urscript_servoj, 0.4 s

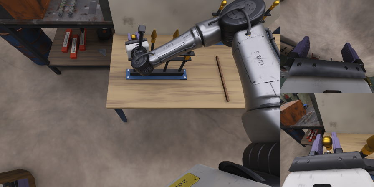R joints 90 38 -121 108 -4 -84 -61, 629 -234 336, 95 -27 -16, -27 -96 0, 27. L joints -23 60 18 127 63 -100 23, 304 461 237, 0 0 -100, 0 -100 0, 94. Torso joints 467. Base. Head -30 69. Camera 209 -28 810, 32 -18 -93, -50 -87 0
servoj([1.5629, 0.6710, -2.1047, 1.8831, -0.0678, -1.4663, -1.0673]) # right
rq_move(182) # right
servoj([-0.4056, 1.0412, 0.3184, 2.2093, 1.0987, -1.7476, 0.4051]) # left
rq_move(0) # left
set_torso([0.467])
set_base([0.000, 0.000, 0.0000])
set_head([-0.5226, 1.1959])

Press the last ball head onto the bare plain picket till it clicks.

servoj([1.5441, 0.6596, -2.1132, 1.8508, -0.1043, -1.4584, -1.0548]) # right
rq_move(254) # right
servoj([-0.4042, 1.0418, 0.3180, 2.2087, 1.0994, -1.7475, 0.4049]) # left
set_base([0.000, 0.000, -0.0003])
